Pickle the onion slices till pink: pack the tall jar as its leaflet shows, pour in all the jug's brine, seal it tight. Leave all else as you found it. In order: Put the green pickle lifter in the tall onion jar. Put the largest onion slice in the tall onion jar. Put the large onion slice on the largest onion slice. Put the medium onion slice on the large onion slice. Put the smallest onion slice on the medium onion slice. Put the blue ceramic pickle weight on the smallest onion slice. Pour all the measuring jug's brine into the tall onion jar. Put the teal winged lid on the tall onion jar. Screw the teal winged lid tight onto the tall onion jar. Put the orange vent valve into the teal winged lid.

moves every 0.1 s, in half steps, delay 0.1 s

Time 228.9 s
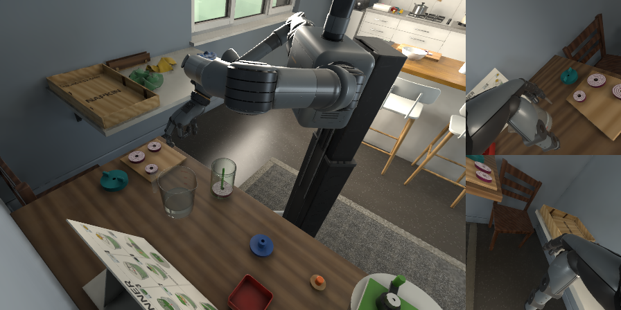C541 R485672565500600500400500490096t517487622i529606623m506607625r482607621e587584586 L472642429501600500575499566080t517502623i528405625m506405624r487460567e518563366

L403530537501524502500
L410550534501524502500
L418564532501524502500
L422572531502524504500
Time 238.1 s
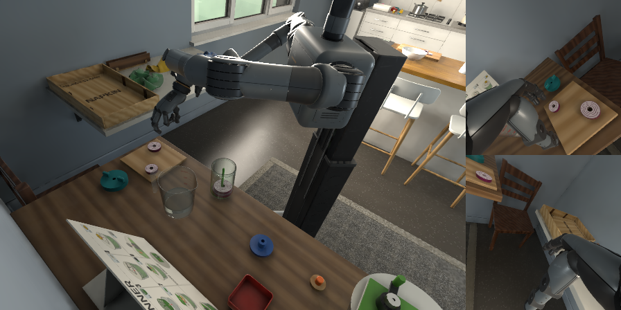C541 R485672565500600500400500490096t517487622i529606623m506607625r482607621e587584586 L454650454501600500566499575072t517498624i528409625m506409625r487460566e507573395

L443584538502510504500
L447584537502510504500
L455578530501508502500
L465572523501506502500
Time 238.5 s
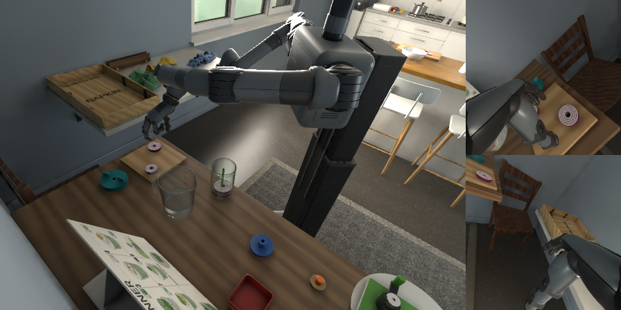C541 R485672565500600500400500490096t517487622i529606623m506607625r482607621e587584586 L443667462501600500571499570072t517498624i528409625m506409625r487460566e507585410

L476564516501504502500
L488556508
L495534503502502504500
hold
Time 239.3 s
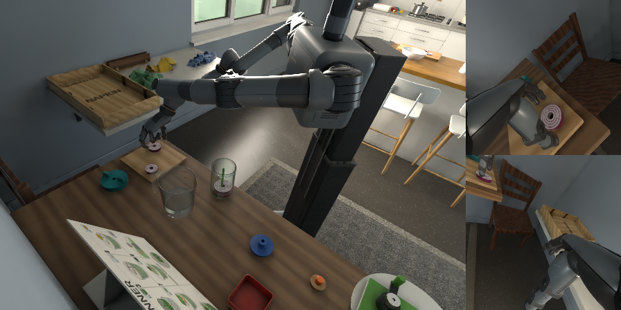C541 R485672565500600500400500490096t517487622i529606623m506607625r482607621e587584586 L438680465500600501573499568072t517498624i528409625m506409625r487460566e511595422

L493532499
L496526500e505514506
L498518501498500501500
hold
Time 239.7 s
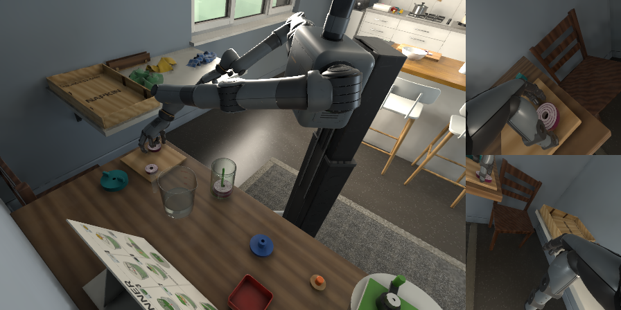C541 R485672565500600500400500490096t517487622i529606623m506607625r482607621e587584586 L437685465500600501573499568072t517498624i528409625m506409625r487460566e514600426

L498506501
hold
Lt500498500i500502500m500503500
Lt500495500i500504500m500505500
Li500504500
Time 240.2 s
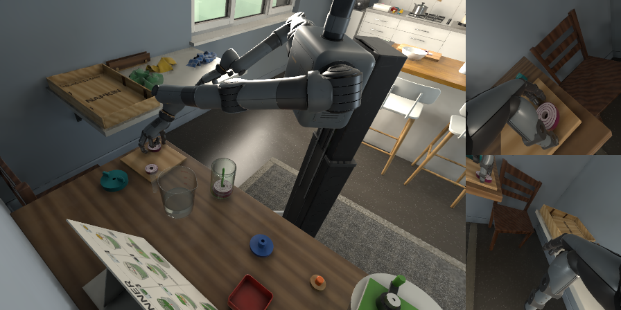C541 R485672565500600500400500490096t517487622i529606623m506607625r482607621e587584586 L437686465500600500573500568070t517497624i527410625m506410624r487460566e514600427

Lt500496500i500505500m500505500
Lt500496500i500505500m500505500
Lt500496500i500505500m500505500
Lt500496500i500505500m500505500
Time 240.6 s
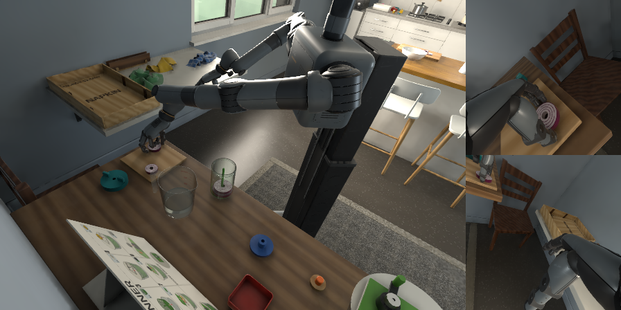C541 R485672565500600500400500490096t517487622i529606623m506607625r482607621e587584586 L437686464500600500573500568059t517491624i527417625m506415624r487460566e514600427

Lt500496500i500505500m500505500
Lt500496500i500505500m500505500
Lt500501500i500500499m500505500
Li500499500m500505500
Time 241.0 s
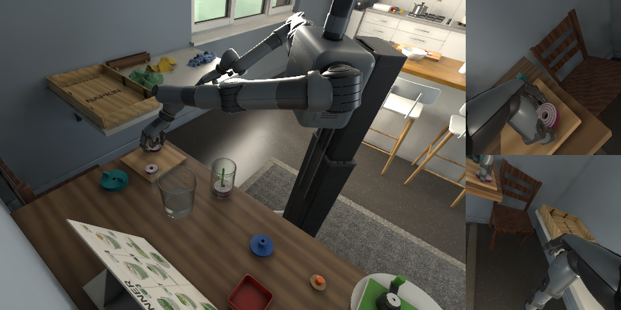C541 R485672565500600500400500490096t517487622i529606623m506607625r482607621e587584586 L437686465500600500573500568052t517489624i526421625m506420624r487460566e514600427

Lm500501500
Lt500494500i500503500m500501500
Lt501488499i500506499m500503499r500500497
L500500500t501485499i499507500m500505499
L503474496r500500497
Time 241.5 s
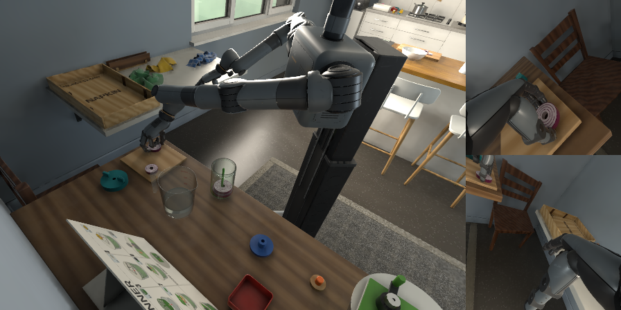C541 R485672565500600500400500490096t517487622i529606623m506607625r482607621e587584586 L437686465500600500573500568050t517488624i526421624m506422624r487460566e514600427

L509444491500498500500t501486499i499508500m500507499r500500497
L529426477502494499500i499509499m500508499r500500497
L551422463502492499500r500500497
L563426455499492498500r500500497
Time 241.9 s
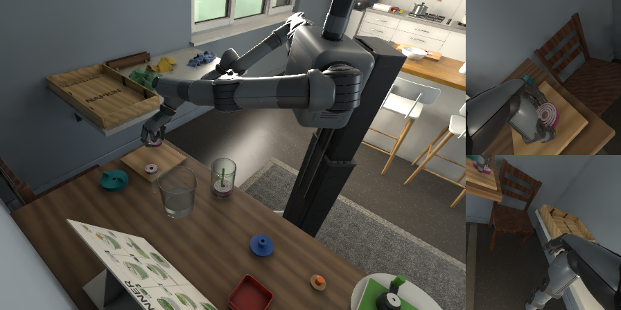C541 R485672565500600500400500490096t517487622i529606623m506607625r482607621e587584586 L440675463500600501572500569048t517486624i526422625m506423624r487460561e509593415

L568430452499490498500
L570432451499488498500i500507499m500506498r500499498
L570434451499488498500
L572438450499490498500
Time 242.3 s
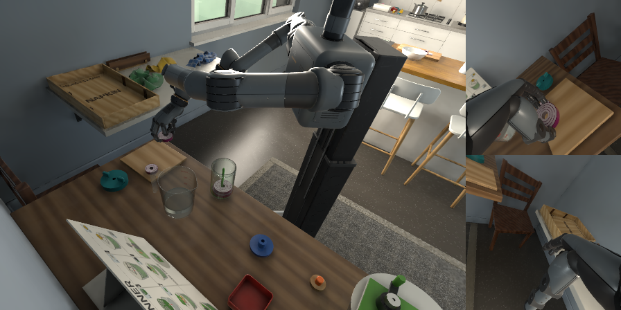C541 R485672565500600500400500490096t517487622i529606623m506607625r482607621e587584586 L454660452499600501567500574047t517487624i526422625m506423625r487459558e507581396

L574446447499490498500t501486498m500506499r500499499
L581464442499488498500
L586484439498488496500
L588496438498490496500e527484436
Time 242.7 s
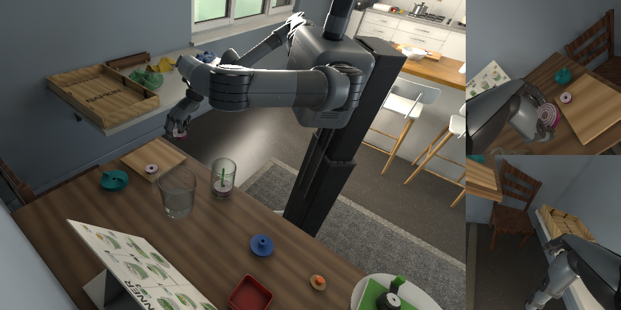C541 R485672565500600500400500490096t517487622i529606623m506607625r482607621e587584586 L471648441499600501561500579047t517487624i526422625m506423624r487458557e510572381

L590502437499490498500e531490434
L590504437499488498500
L590502437499488498500
L588504438499490498500e535464457
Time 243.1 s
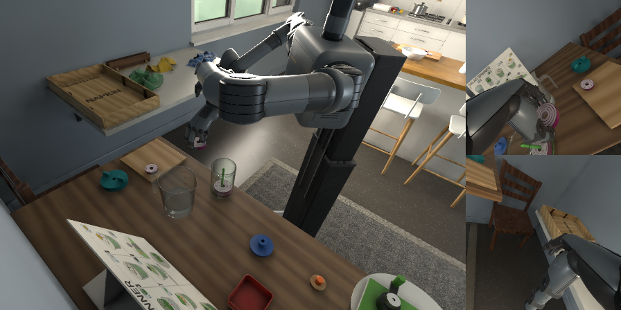C541 R485672565500600500400500490096t517487622i529606623m506607625r482607621e587584586 L490647428499600501555499584047t517486624i526422625m506423625r487458557e516571367

L582506443499490498500e535462457
L566516453499492498500e530484466
L552530464499494498500e521498474
L530536479499496498500e508504489
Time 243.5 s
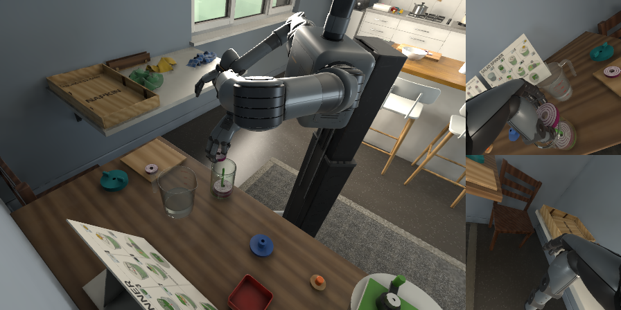C541 R485672565500600500400500490096t517487622i529606623m506607625r482607621e587584586 L507648416500600501549499587047t516486624i526422625m506423625r487458557e523567358

L513536490e502510499
L503524496
hold
hold
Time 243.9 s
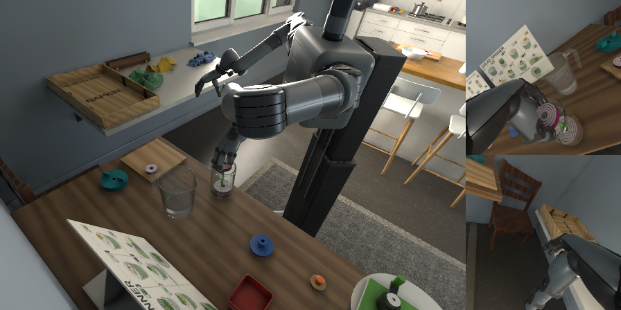C541 R485672565500600500400500490096t517487622i529606623m506607625r482607621e587584586 L512655413500600501548499588047t516486624i526422625m506423625r487458557e524570357

hold
hold
L503504496
L503504492
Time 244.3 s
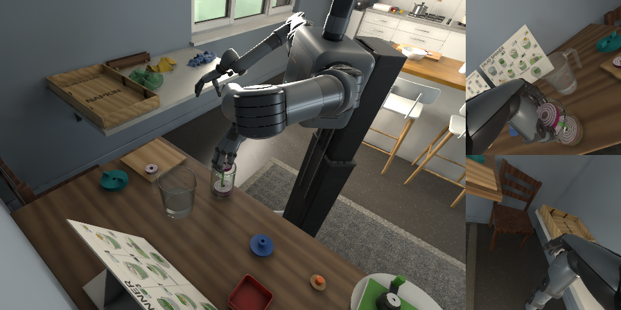C541 R485672565500600500400500490096t517487622i529606623m506607625r482607621e587584586 L512655413501600501548499588047t516486624i526422625m506423625r487458557e524570357

hold
hold
hold
L500502500498498501500
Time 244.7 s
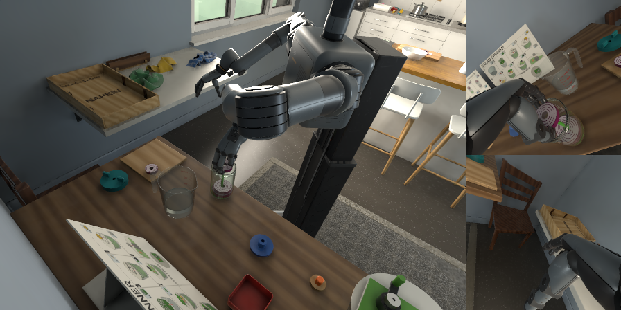C541 R485672565500600500400500490096t517487622i529606623m506607625r482607621e587584586 L512655412501600501548499588047t516486624i526422625m506423625r487458557e524570356

hold
L500502500500500500500
Lt501490499i500505499m500505499r500499500
Lt500497500i500502500m500502500r500499500
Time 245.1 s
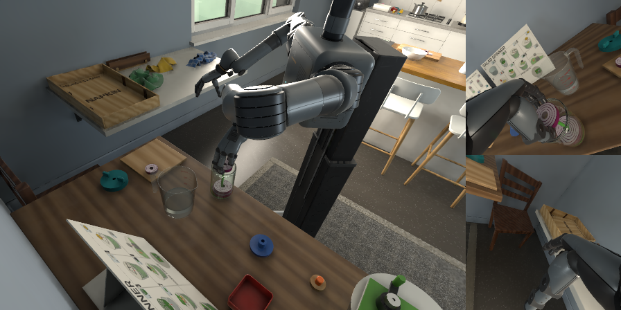C541 R485672565500600500400500490096t517487622i529606623m506607625r482607621e587584586 L512655412500600500547500588047t516486624i526422625m506423625r487458557e524570357

Lt500501500i500499500m500499500r500501500
Lt500501500i500499500m500499500r500501500
Lt500501500i500498500m500498500
Lt500502500i500498500m500498500
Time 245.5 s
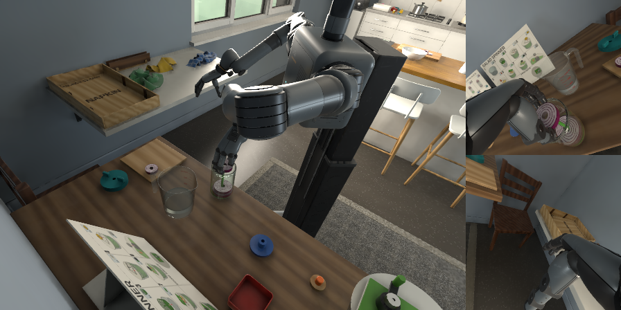C541 R485672565500600500400500490096t517487622i529606623m506607625r482607621e587584586 L512655412500600500547500588052t516489624i527420625m506421625r487458557e524570356

Lt500505500i501494500m500493500r500500502
Lt501506500i501492500m500492500r500501505
Lt501507500i501491500m500492500r500501505
Lt501505500m500493500r500501506
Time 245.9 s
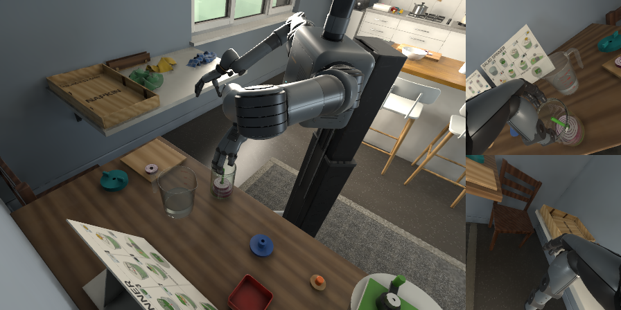C541 R485672565500600500400500490096t517487622i529606623m506607625r482607621e587584586 L512655412500600500547500588062t517493624i527414625m506416625r487459560e524570356

L497500499t500499500i500499500r500501505
L494476501i500502500
L485450505m500501500
L461444512500502500500m500502500r500500501
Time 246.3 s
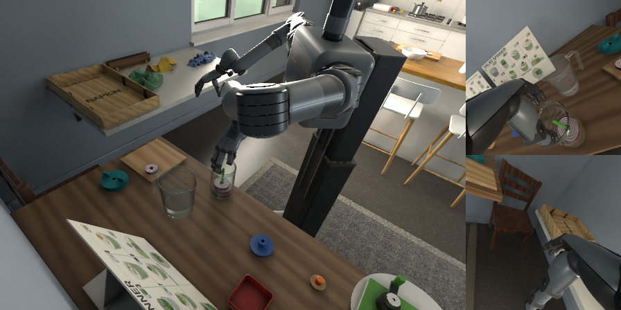C541 R485672565500600500400500490096t517487622i529606623m506607625r482607621e587584586 L511651412500600500547500588066t517494624i527412625m506410625r487460566e525569356

L434454520m500502500
L413474526
L404492530500502500500m500501500
L401502529
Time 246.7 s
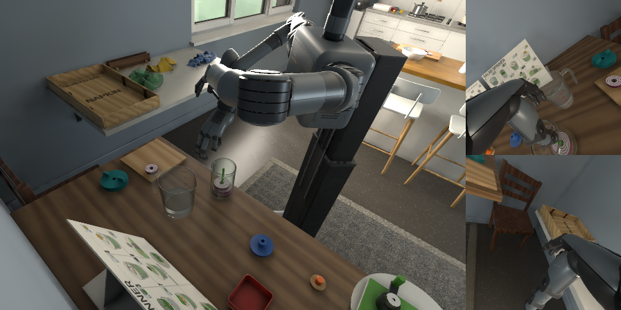C541 R485672565500600500400500490096t517487622i529606623m506607625r482607621e587584586 L496642417501600500548500588065t517494624i527413625m506412625r487460567e524564358

L403504529
L405510528501502502500
L409520528
L415542525501502502500
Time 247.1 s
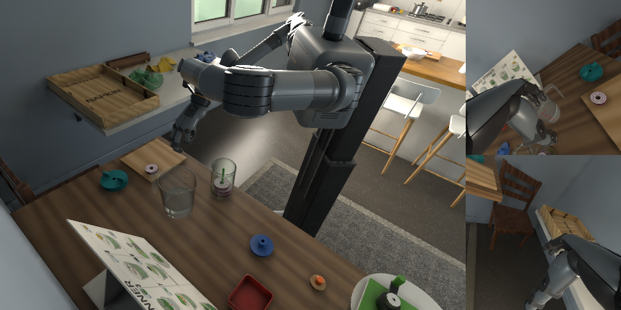C541 R485672565500600500400500490096t517487622i529606623m506607625r482607621e587584586 L475644423501600500549500587064t517494624i527413625m506413625r487460567e517566367

L423562524501502502500
L428574521501502502500
L433578518501502502500
L436578519501504502500
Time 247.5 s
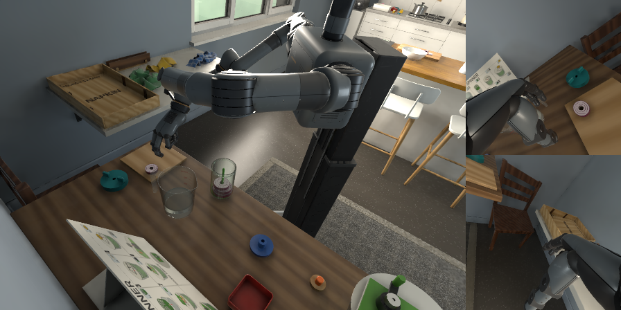C541 R485672565500600500400500490096t517487622i529606623m506607625r482607621e587584586 L458656428501600500550500587064t517494624i527413625m506413625r487460567e511573377

L441576519
L448574516
L461570512
L475562508
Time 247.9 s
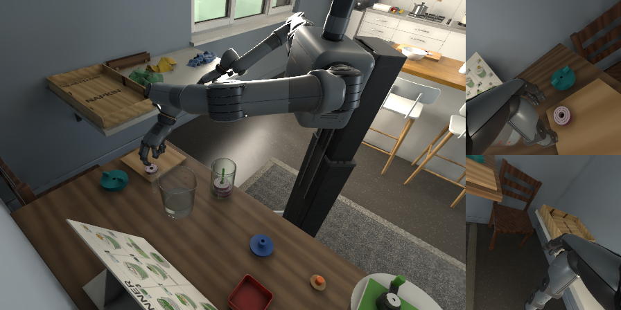C541 R485672565500600500400500490096t517487622i529606623m506607625r482607621e587584586 L446671431501600500551499586064t517494624i527413625m506413625r487460567e508584389

L486550504
L496532500
hold
L500504500
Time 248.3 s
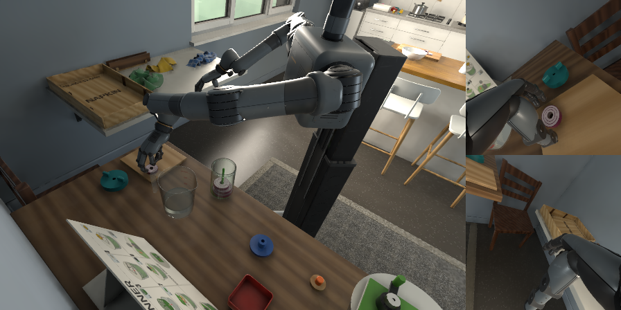C541 R485672565500600500400500490096t517487622i529606623m506607625r482607621e587584586 L444680432501600500551500586064t517494624i527413625m506413625r487460567e508591395

hold
L498504501
L495514498
L491526495
L493530494
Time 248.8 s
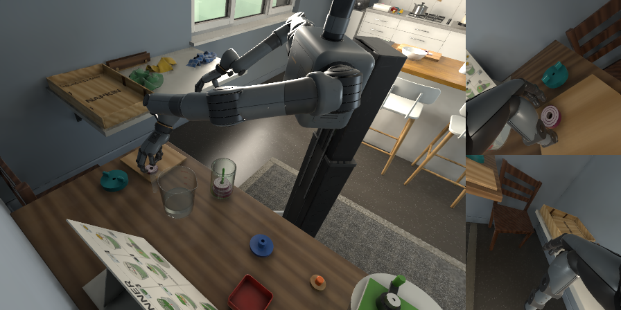C541 R485672565500600500400500490096t517487622i529606623m506607625r482607621e587584586 L443681432500600500552500586064t517494624i527413625m506413625r487460567e508592395

L496526497
L498518501
hold
hold
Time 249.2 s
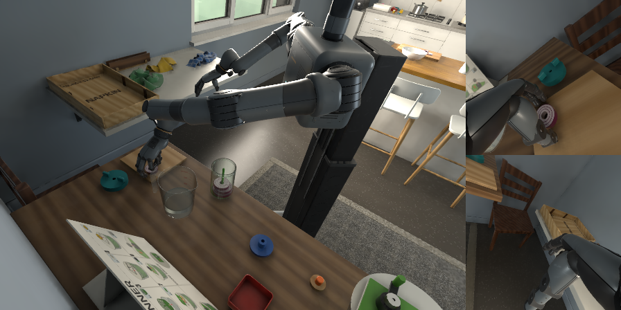C541 R485672565500600500400500490096t517487622i529606623m506607625r482607621e587584586 L442686431501600500551500586064t517494624i527413625m506413624r487460567e509595397

L500502500
Lt500498500i500502500m500503500
Lt500496500i500504500m500505500
Lt500496500i500504500m500505500
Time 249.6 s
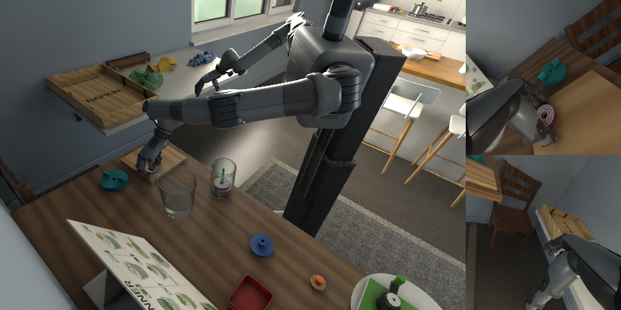C541 R485672565500600500400500490096t517487622i529606623m506607625r482607621e587584586 L442686431500600500552500586062t517493624i527414625m506414624r487460567e509595397

Lt500496500i500504500m500505500
Lt500496500i500505500m500505500
Lt500496500i500505500m500505500
Lt500496500i500505500m500505500
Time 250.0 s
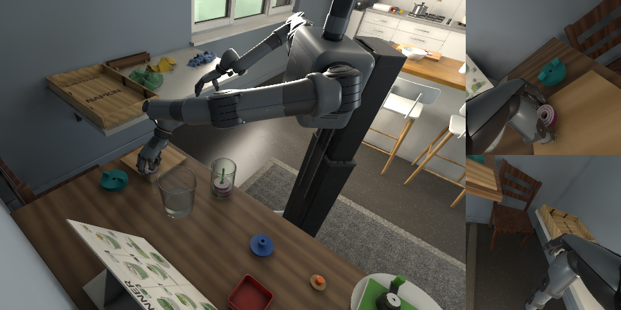C541 R485672565500600500400500490096t517487622i529606623m506607625r482607621e587584586 L442685431500600500552500586051t517488624i527420625m506421625r487460567e509595397

Lt500496500i500505500m500505500
Lt500496500i500505500m500505500
Lt500501500i499505500m500500499
Li499506500m500499500
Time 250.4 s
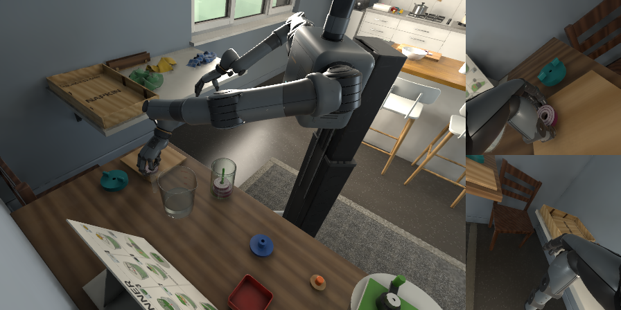C541 R485672565500600500400500490096t517487622i529606623m506607625r482607621e587584586 L442685431500600500552500586043t517485624i526426625m506425625r487460567e509595397

Lt500496500i500501500m500502500
Lt500489499i500502499m500505499r500500498
Lt501484498i500504499m500507499r500500497
L500498500i500506499r500500497
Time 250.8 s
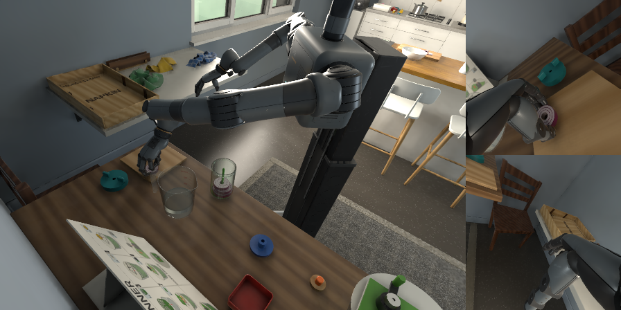C541 R485672565500600500400500490096t517487622i529606623m506607625r482607621e587584586 L442685431500600500552500586042t517484624i526427625m506426625r487460566e509595397

L502474499t501486498i499508499m500508498r500500497
L507444497r500500497
L520422495m500508498r500500497
L533412491t501486498r500500497
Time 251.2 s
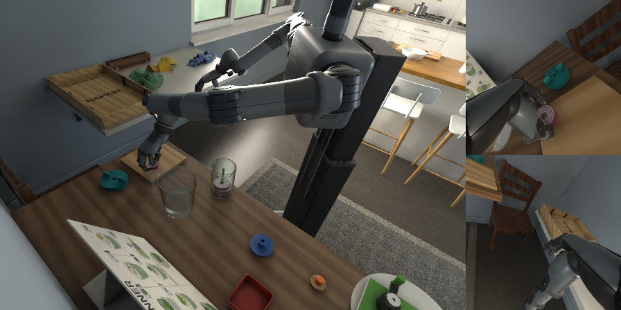C541 R485672565500600500400500490096t517487622i529606623m506607625r482607621e587584586 L444677431500600500552500586039t517483624i526428625m506427625r487460562e508591394

L543410488
L549412486499498498500r500499497
L550412485
L552414484499498498500
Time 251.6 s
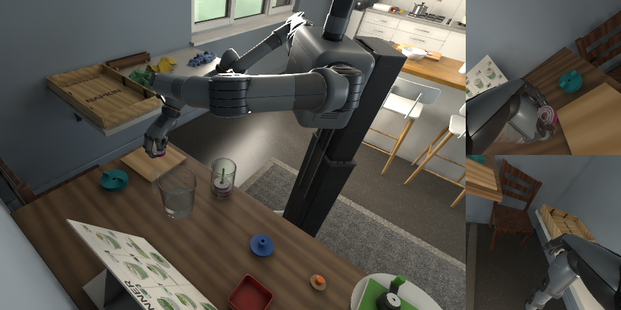C541 R485672565500600500400500490096t517487622i529606623m506607625r482607621e587584586 L453657428500600500551500586039t517483624i526428625m506427625r487459558e509577383

L558420483r500499499
L567432482499498498500
L580456477
L594482475499496498500
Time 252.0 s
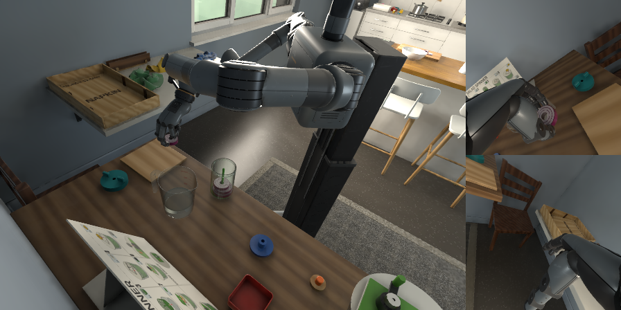C541 R485672565500600500400500490096t517487622i529606623m506607625r482607621e587584586 L466641425499600500550500587039t517483624i526428625m506427625r487458557e514566373

L600498472
L600506472
L600514472499498498500
L598522473
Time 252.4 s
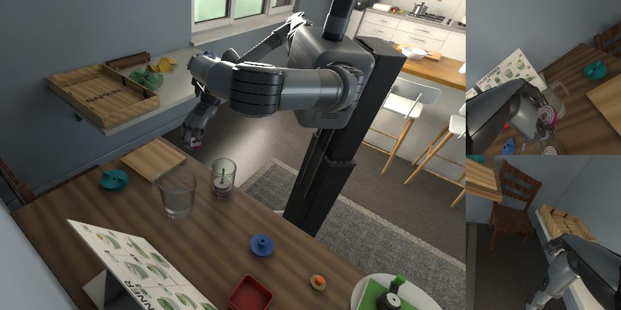C541 R485672565500600500400500490096t517487622i529606623m506607625r482607621e587584586 L487640419499600500549500587039t517483624i526428625m506427625r487458557e520562363

L592532474501498497500
L582538477
L565544482499498498500
L545546487
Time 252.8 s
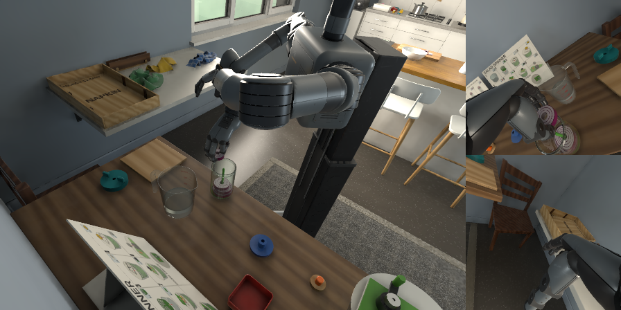C541 R485672565500600500400500490096t517487622i529606623m506607625r482607621e587584586 L506646414500600501548499588039t517483624i526428625m506427625r487458557e525564357

L526544494
L511536499
L504524498
hold
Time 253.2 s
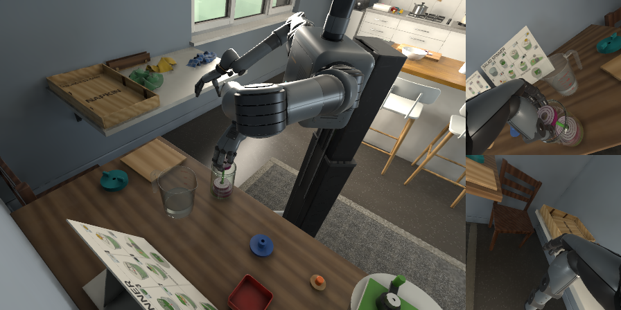C541 R485672565500600500400500490096t517487622i529606623m506607625r482607621e587584586 L511654413500600500548500588039t517483624i526428625m506427625r487458557e524570357

hold
hold
hold
Lt501489499i500505499m500505499r500499500
Lt500496500i500502500m500502500
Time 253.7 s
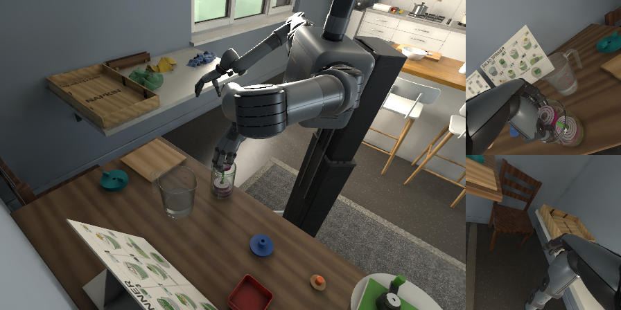C541 R485672565500600500400500490096t517487622i529606623m506607625r482607621e587584586 L511654413500600500548500588039t517483624i526428625m506427625r487458557e524570357

Lt500501500i500499500m500499500r500501500
Lt500501500i500499500m500499500r500501500
Lt500501500i500498500m500498500
Lt500502500i500498500m500498500
Lt500505500i501493500m500494500r500500502
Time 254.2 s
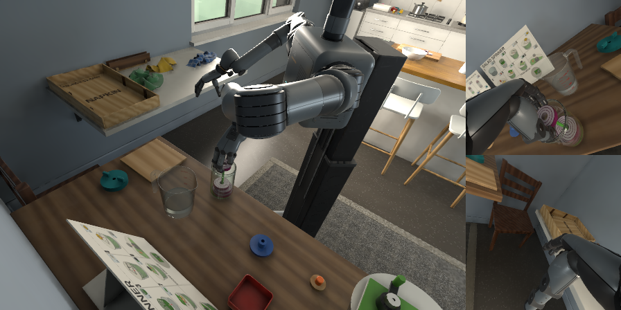C541 R485672565500600500400500490096t517487622i529606623m506607625r482607621e587584586 L511654413500600500548500588044t517486624i526426625m506424625r487458557e524570357

Li501492500m500494500r500501505
Lt500502500r500502506
Lt500499500i500498500r500501506
L502500499500498500500r500500505
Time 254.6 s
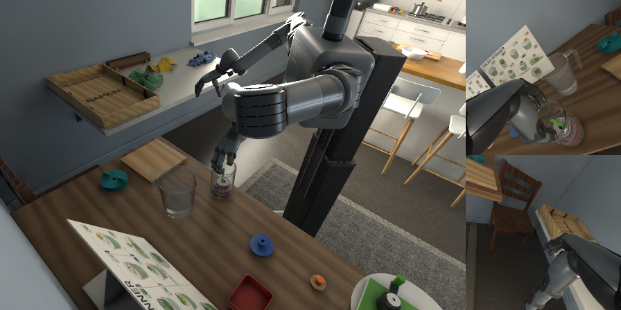C541 R485672565500600500400500490096t517487622i529606623m506607625r482607621e587584586 L511654413500600500548500588055t517490624i527418625m506418625r487460562e524570357

L510484484500490500500
L521470466500480500500
L531476450500472500500r500500501
L540492439500466500500
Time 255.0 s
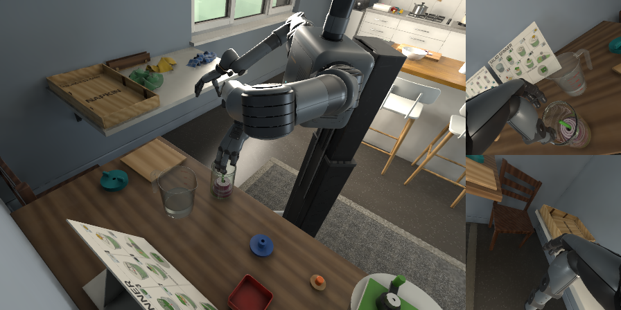C541 R485672565500600500400500490096t517487622i529606623m506607625r482607621e587584586 L514650408500600500538499592054t517489624i527418625m506418625r487460566e527568354

L542502434500462500500
L542504434500462500500
L540504435499462498500
L542504436499462498500
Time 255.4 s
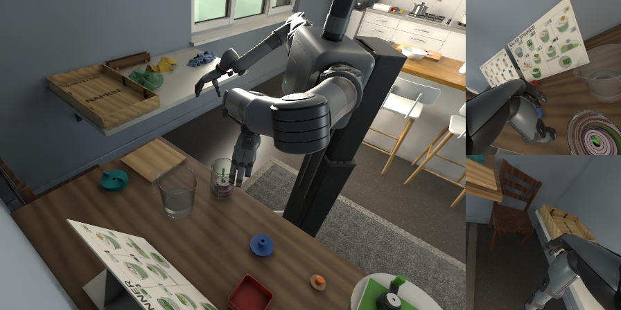C541 R485672565500600500400500490096t517487622i529606623m506607625r482607621e587584586 L524649394500600501511499599054t517489624i527418625m506418625r487460567e539566344

L541508436500462500500
L540514439500462500500
L536526441497462499500
L534538446499462498500
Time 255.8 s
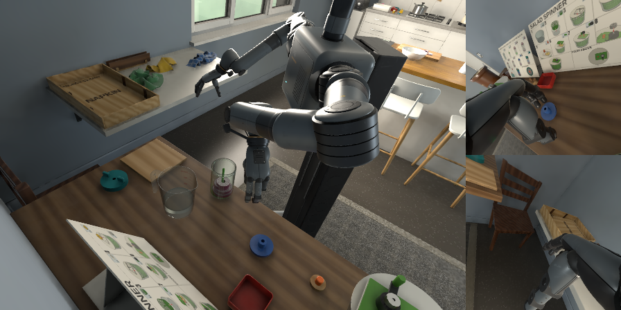C541 R485672565500600500400500490096t517487622i529606623m506607625r482607621e587584586 L533651380500600501483499598054t517489624i527418625m506418625r487460567e556564336

L531546448499462498500
L530550450500462500500
L530552450500462500500
L530552450500464500500
